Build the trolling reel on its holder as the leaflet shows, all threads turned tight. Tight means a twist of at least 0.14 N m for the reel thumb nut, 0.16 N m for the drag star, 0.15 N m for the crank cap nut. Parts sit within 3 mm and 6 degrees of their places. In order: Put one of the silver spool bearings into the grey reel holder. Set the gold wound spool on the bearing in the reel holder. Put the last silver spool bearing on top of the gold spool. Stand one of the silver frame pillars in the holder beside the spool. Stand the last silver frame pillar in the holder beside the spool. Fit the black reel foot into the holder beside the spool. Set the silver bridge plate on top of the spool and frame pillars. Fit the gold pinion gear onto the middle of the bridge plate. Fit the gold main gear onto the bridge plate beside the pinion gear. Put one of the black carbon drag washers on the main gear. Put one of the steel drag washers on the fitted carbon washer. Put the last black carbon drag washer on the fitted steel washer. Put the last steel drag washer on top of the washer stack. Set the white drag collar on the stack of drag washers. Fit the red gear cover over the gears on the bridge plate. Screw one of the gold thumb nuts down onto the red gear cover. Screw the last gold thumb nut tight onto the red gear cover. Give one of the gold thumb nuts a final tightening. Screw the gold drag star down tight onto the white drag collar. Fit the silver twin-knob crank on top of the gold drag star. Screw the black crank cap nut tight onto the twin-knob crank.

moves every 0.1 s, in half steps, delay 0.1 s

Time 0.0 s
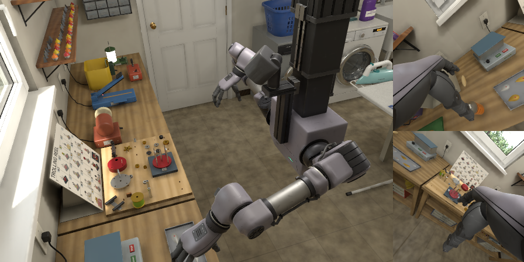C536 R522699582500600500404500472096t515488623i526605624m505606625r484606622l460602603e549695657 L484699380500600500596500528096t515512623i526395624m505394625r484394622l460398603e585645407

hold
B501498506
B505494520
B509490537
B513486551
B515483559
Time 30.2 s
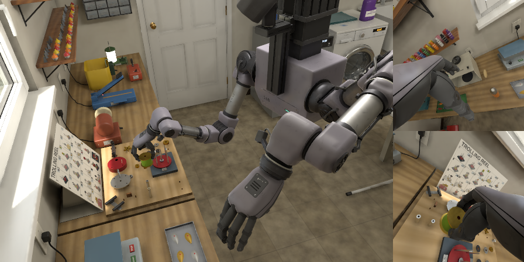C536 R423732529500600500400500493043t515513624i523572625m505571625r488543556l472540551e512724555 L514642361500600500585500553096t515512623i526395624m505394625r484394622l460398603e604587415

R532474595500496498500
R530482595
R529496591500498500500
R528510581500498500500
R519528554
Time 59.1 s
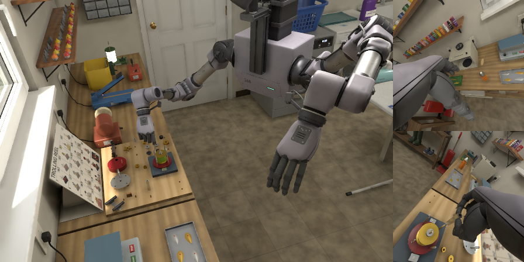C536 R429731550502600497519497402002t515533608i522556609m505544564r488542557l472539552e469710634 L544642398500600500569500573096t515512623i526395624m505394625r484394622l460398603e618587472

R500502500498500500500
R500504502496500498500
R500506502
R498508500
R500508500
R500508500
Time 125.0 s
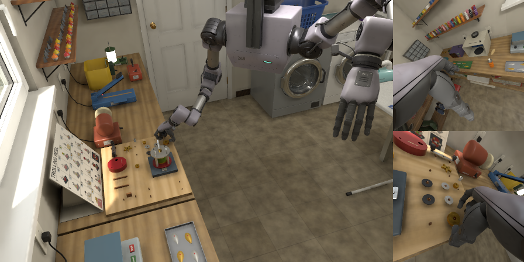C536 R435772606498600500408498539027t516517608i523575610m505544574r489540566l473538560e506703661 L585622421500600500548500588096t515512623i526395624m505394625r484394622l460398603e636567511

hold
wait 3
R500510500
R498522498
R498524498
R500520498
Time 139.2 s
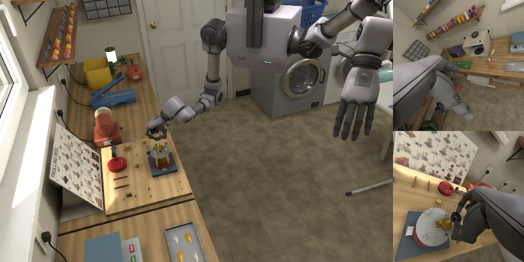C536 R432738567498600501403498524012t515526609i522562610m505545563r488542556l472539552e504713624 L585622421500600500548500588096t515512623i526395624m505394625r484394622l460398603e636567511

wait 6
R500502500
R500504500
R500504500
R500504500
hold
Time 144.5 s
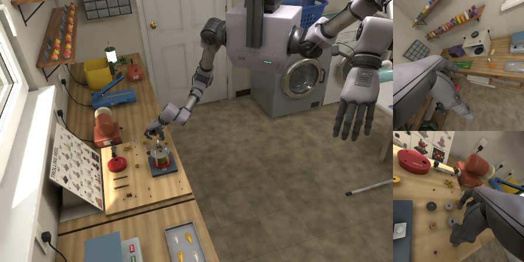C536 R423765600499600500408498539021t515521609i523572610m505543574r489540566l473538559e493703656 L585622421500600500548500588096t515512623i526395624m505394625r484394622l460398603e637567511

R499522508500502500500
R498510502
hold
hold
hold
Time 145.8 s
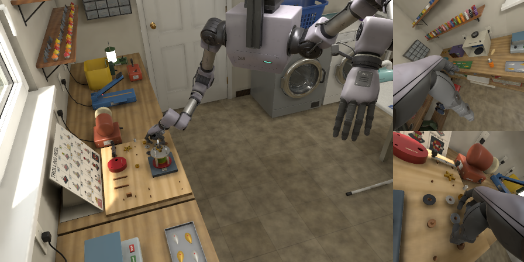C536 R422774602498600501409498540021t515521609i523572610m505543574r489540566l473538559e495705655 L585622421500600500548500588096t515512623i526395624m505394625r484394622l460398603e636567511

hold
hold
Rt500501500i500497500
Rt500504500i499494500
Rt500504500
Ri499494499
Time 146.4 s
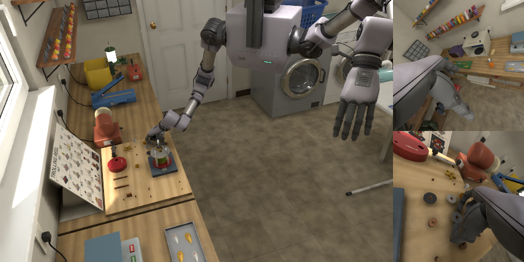C536 R422775602498600501409498540019t515523609i523569610m505543574r489540566l473538559e495705654 L585622421500600500548500588096t515512623i526395624m505394625r484394622l460398603e636567511

Ri499494499
Rt500502500i500494500
Rt500498500i500499500
Rt501502498i500498498m500500499r500500499l500500499
R502500500t501503498i500498498m500500497r500500497l500500498
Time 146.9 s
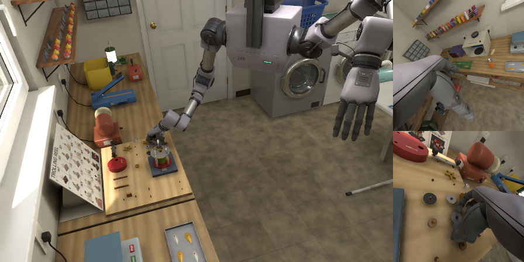C536 R422775602498600501408498540013t515525609i522562610m505543574r489540566l473538559e495705654 L585622421500600500548500588096t515512623i526395624m505394625r484394622l460398603e636567511

R500490500t501505499i500496499l500500497
R500478498t500504499m500500497r500500497
R501464492500496500500t500505499i500493498m500500497r500500497l500500498
R504452483500494500500t500507498i499492497m500500497r500500497l500500498
R509440471500490500500i499491496m500500497r500500497l500500498
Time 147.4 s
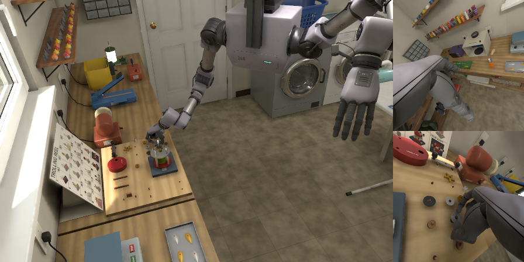C536 R422770602498600501408498539012t515526609i522562610m505544570r489540562l473538556e494704656 L585622421500600500548500588096t515512623i526395624m505394625r484394622l460398603e636567511

R513432456500484500500
R516428446500480500500t501508497m500500497r500501498l500501498
R517424438500480500500
R518424433500478498500m500500497r500501498l500501498
R520428431500476498500
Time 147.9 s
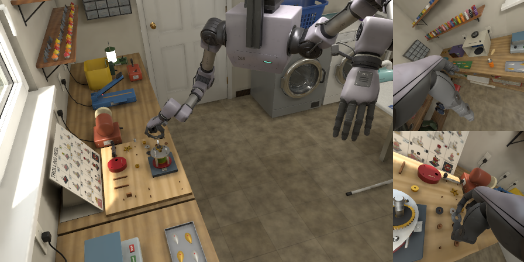C536 R425752589498600500403498525012t515526609i522562611m505544565r488541558l473538553e495705653 L585622421500600500548500588096t515512623i526395624m505394625r484394622l460398603e636567511

R518434431500476500500
R518442431500476500500m500501499r500501499l500501499
R517462440500480500500
R516482450500482500500
R510504467500488500500
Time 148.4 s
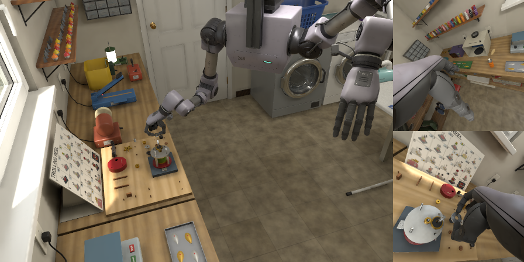C536 R430735571498600500400498504012t515526609i522562611m505544563r488542556l472540551e500711636 L585622421500600500548500588096t515512623i526395624m505394625r484394622l460398603e636567511

R504518485
R502516496500498500500
hold
hold
hold
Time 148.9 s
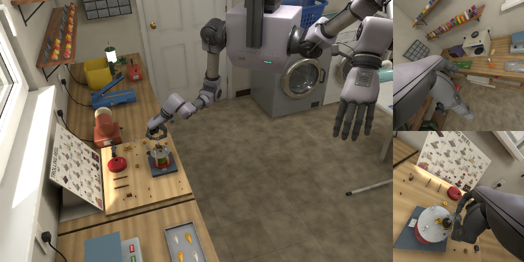C536 R432737567498600500400498498012t515526609i522562611m505545563r488542556l472540551e503712631 L585622421500600500548500588096t515512623i526395624m505394625r484394622l460398603e636567511

hold
hold
hold
R498502500
R498504498
R498502498
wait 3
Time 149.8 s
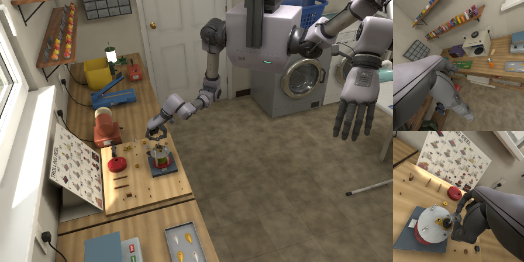C536 R432738566498600500400498498012t515526609i522562611m505545563r488542556l472540551e503712632 L585622421500600500548500588096t515512623i526395624m505394625r484394622l460398603e637567511

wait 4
R502502498
hold
R500504500
hold
R500504500
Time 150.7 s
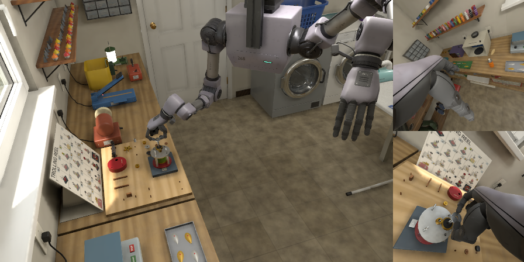C536 R432738566498600500400498498012t515526609i522562611m505545563r488542556l472540551e503712631 L585622421500600500548500588096t515512623i526395624m505394625r484394622l460398603e637567511

hold
R500502500
R500502500
R500504500
R500506500
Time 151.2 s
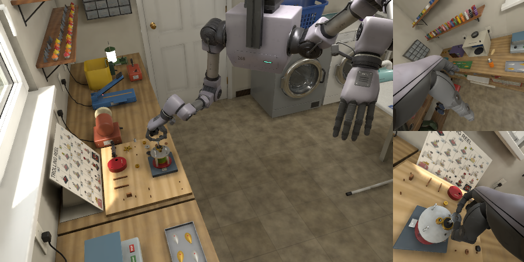C536 R432739566498600500400498498012t515526609i522562611m505545563r488542556l472540551e503712631 L585622421500600500548500588096t515512623i526395624m505394625r484394622l460398603e636567511

R500506500
R500510500
R500516500t502508497i499491495r500501500
R500522500
R500526500
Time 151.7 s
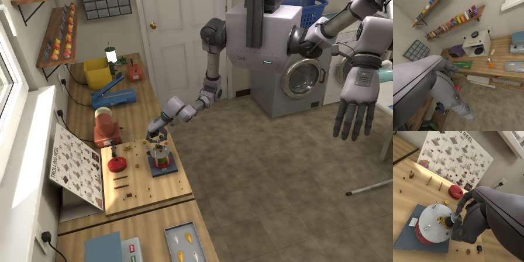C536 R432742566498600500400498498012t515526609i522562610m505545563r488543556l472540551e504712632 L585622421500600500548500588096t515512623i526395624m505394625r484394622l460398603e636567511

R500530500
R500530500
R500522500
R500514500
hold
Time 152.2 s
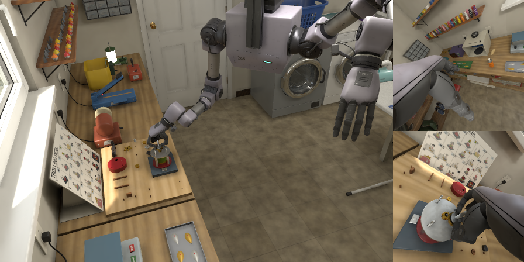C536 R432749566498600500400498498012t515526609i522562610m505545563r488543556l472540551e505712633 L585622421500600500548500588096t515512623i526395624m505394625r484394622l460398603e636567511

hold
hold
Rt501504499i500495498
Rt499500500i500499500
Rt500499500i500501500
hold
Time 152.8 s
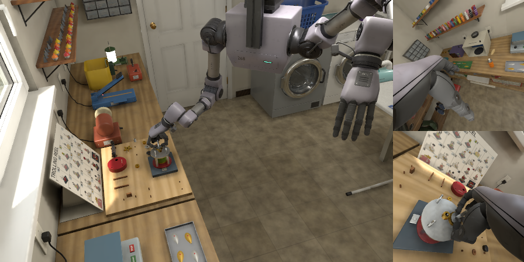C536 R432750566498600500400498498013t515526609i522562611m505545563r488543556l472540551e505712633 L585622421500600500548500588096t515512623i526395624m505394625r484394622l460398603e636567511

Rt500498500i500502500
Rt500496500i500506500m500499505r500498504l500499504
Rt500494500i501509499m500498507r500499505
Rt501497499m500499507r500499505l500499505
Rt500500499m500500506r500499505l500499504
Rm500501504r500499504l500499504
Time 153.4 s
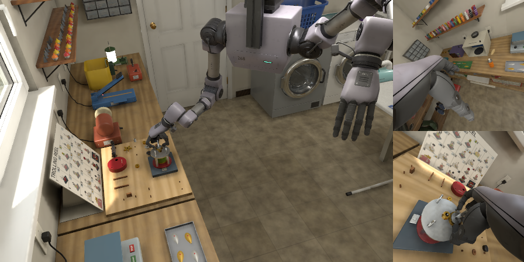C536 R432750566498600500400498498022t515520609i523571610m505543569r488542561l473539555e505712633 L585622421500600500548500588096t515512623i526395624m505394625r484394622l460398603e636567511

R500492500t500501500m500501503r500499503
R500478500r500499502
R500458500m500500501
R498440500
R489448509500492500500
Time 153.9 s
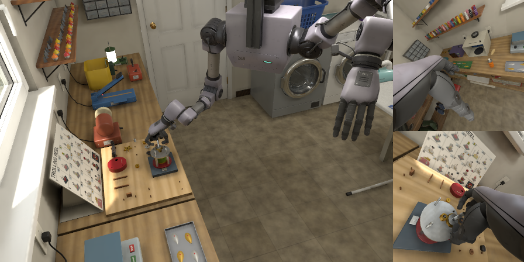C536 R432745566498600500400498498022t515521608i523572610m505544574r489540566l473538559e505712632 L585622421500600500548500588096t515512623i526395624m505394625r484394622l460398603e636567511

R477478523500480500500
R468510536500470500500
R464536537500466500500
R462554537500466500500
R462566539500464500500
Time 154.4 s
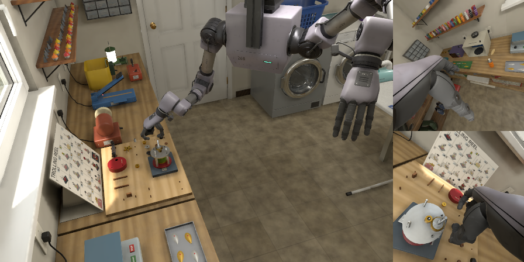C536 R425742572498600500402498478022t515521608i523572610m505544574r489540566l473538559e491706648 L585622421500600500548500588096t515512623i526395624m505394625r484394622l460398603e637567511

R462570539498466498500
R464576537498466498500
R468574532498470500500
R473568527498476502500
R480556521500482500500
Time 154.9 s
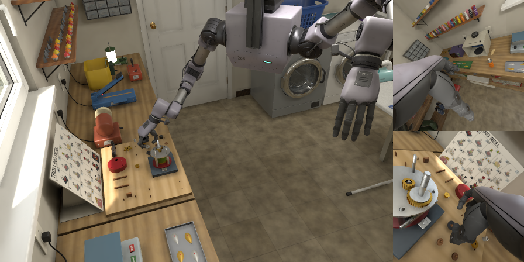C536 R415761582499600499414498449022t515521608i523572610m505544574r489540566l473538559e480695663 L585622421500600500548500588096t515512623i526395624m505394625r484394622l460398603e637567511

R487540512500488500500
R495524505
hold
hold
hold
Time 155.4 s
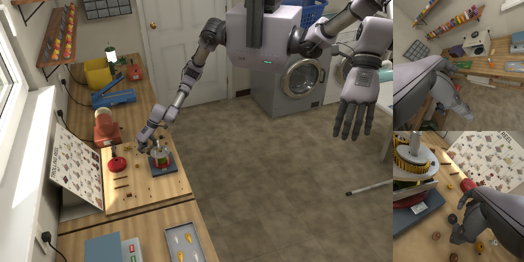C536 R412770585499600499419498441022t515521608i523572610m505544574r489540566l473538559e479696662 L585622421500600500548500588096t515512623i526395624m505394625r484394622l460398603e636567511

hold
hold
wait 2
R500512498
R500522498
R500524496
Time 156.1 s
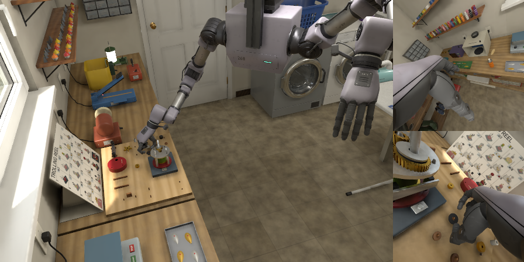C536 R412772585499600499419498441022t515521608i523572610m505544574r489540566l473538559e480697661 L585622421500600500548500588096t515512623i526395624m505394625r484394622l460398603e636567511

R498520498
hold
hold
R500500500
hold
hold
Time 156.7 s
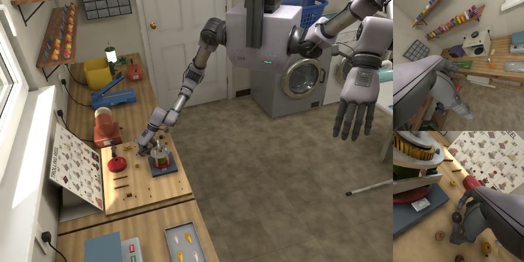C536 R412775585499600499419498441022t515521608i523572610m505544574r489540566l473538559e482699659 L585622421500600500548500588096t515512623i526395624m505394625r484394622l460398603e636567511

hold
Rt500503500i500497500
Rt500505500i500495500
hold
Ri500495500
Ri500495500
Rt500501500i500495500
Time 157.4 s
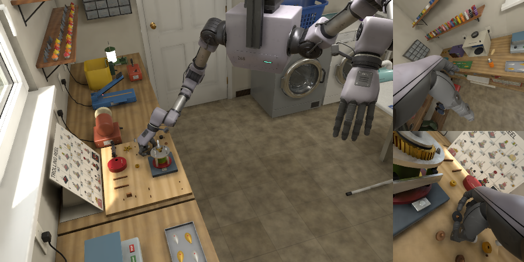C536 R412775585499600499419498441014t515526608i523566610m505544574r489540566l473538559e482699659 L585622421500600500548500588096t515512623i526395624m505394625r484394622l460398603e636567511

Rt500498500i500499500
Rt500501499i500498499m500500499r500500499l500500499
Rt501503498i500498498m500500497r500500497l500500498
Rt501505499i500496499l500500497
R500494500m500500497r500500497
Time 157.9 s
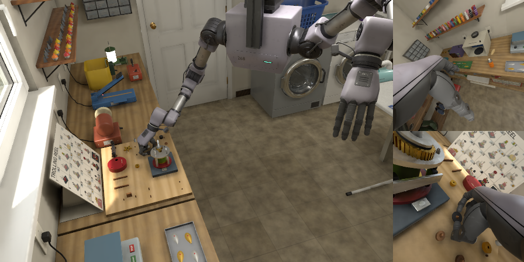C536 R412775585499600499419498441012t516526607i522563609m505544572r489540564l473538558e482699659 L585622421500600500548500588096t515512623i526395624m505394625r484394622l460398603e637567511

R500486500i500496499m500500497l500500498
R500474500m500500497r500501498l500501498
R502460498t500504499m500500497r500501498
R507448495
R512434486500502500500
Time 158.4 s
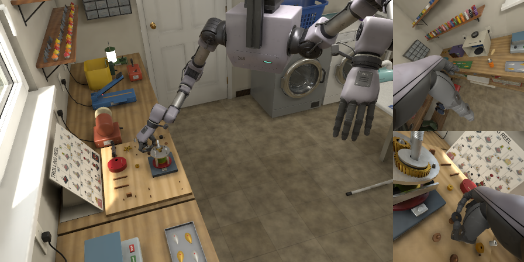C536 R413768584498600499419498441012t515526608i522562610m505544568r489541560l473539555e480696662 L585622421500600500548500588096t515512623i526395624m505394625r484394622l460398603e636567511

R522426479
R529420472500504500500
R532420468500506500500
R538420461500506498500
R541428459500504498500t501506498i499494498r500501499l500500499
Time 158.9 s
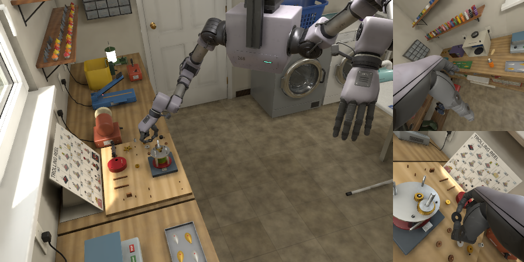C536 R420747578498600498417497444012t515526609i522562610m505544567r489541560l473539555e476691667 L585622421500600500548500588096t515512623i526395624m505394625r484394622l460398603e637567511

R543436458500504500500t501507498m500501498r500501498l500501498
R540456461502506500500t501508497i499493497r500501498
R534478464
R527500473500504500500t502508497m500500498r500501498l500501498
R514516486500502500500
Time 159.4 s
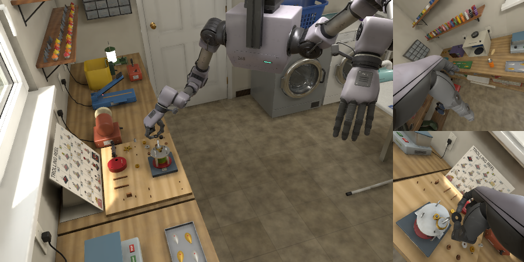C536 R430735567498600499415498448012t515527609i522562610m505545565r488542558l472540553e486703654 L585622421500600500548500588096t515512623i526395624m505394625r484394622l460398603e636567511

R505518495
R500510500
hold
hold
hold
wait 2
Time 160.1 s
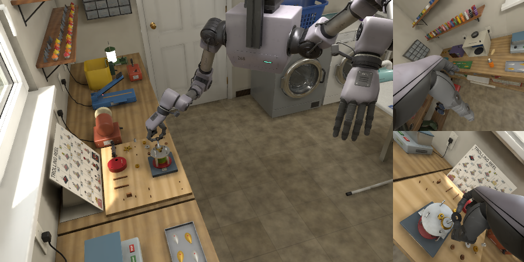C536 R432738566498600499414498448012t515526609i522562610m505545564r488543556l472540551e491706650 L585622421500600500548500588096t515512623i526395624m505394625r484394622l460398603e636567511

hold
R498500498
hold
R498500498
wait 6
R502502500
hold
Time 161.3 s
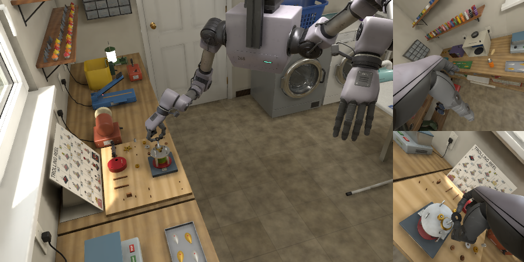C536 R431738566498600499414498448012t515526609i522562610m505545564r488543556l472540551e491706650 L585622421500600500548500588096t515512623i526395624m505394625r484394622l460398603e637567511

R502502500
R500502500
R500504500
R500504500
R500504500
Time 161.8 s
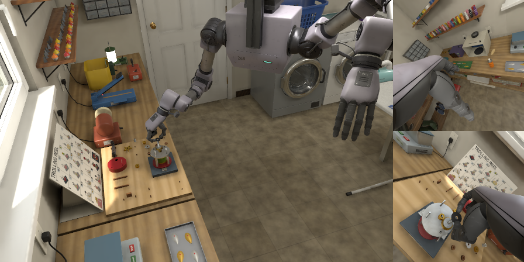C536 R431739566498600499414498448012t515526609i522562610m505545564r488543556l472540551e492706650 L585622421500600500548500588096t515512623i526395624m505394625r484394622l460398603e636567511

hold
R500502500
R500504500
R500506500
R500508500
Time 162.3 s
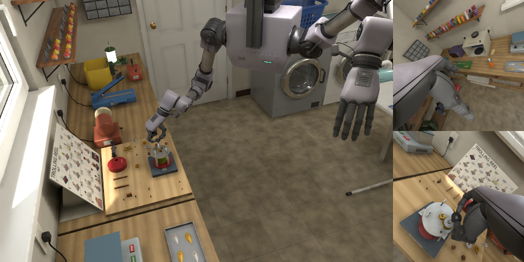C536 R431740566498600499414498448012t515526609i522562610m505545564r488543556l472540551e492706650 L585622421500600500548500588096t515512623i526395624m505394625r484394622l460398603e636567511

R500510500
R500514500
R500522500
R500526500
R500526500
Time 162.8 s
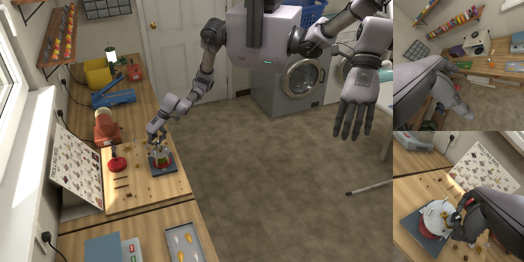C536 R431744566498600499414498448012t515526609i522562610m505545564r488543556l472540551e494707649 L585622421500600500548500588096t515512623i526395624m505394625r484394622l460398603e636567511

R500526500
R500520500
R500514500
hold
hold
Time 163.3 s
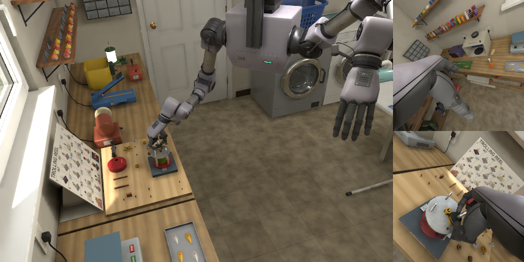C536 R431749566498600499414498448012t515526609i522562610m505545564r488543556l472540551e496707648 L585622421500600500548500588096t515512623i526395624m505394625r484394622l460398603e636567511

Rt502506498i500495498
Rm500500501r500499501l500499501
Rt501504498i499496498
Rt500501499i500499499r500500501
Rt499500500i500501500m500500499r500501499l500501499
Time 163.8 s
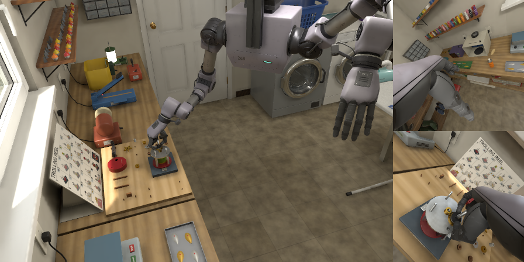C536 R431749566498600499414498448012t515526609i522562610m505545564r488542557l472539552e496707648 L585622421500600500548500588096t515512623i526395624m505394625r484394622l460398603e636567511

Rt500499500
Rt500498500i500501500
Rt500497500i500505500m500499503r500499503l500499503
Rt501495500i501508500m500499507r500498506l500499504
Rm500499507r500497507l500499504
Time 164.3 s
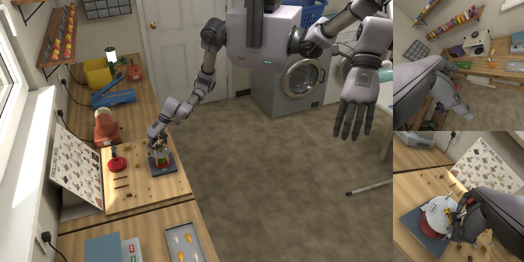C536 R431749566498600499414498448016t515524609i523566610m505544565r488542558l472540553e496707648 L585622421500600500548500588096t515512623i526395624m505394625r484394622l460398603e636567511

Rt500498500m500500506r500499505l500499504
Rm500500504r500500504l500499504
R500498500r500500502l500499503
R500484500l500499502
R500468502m500500501
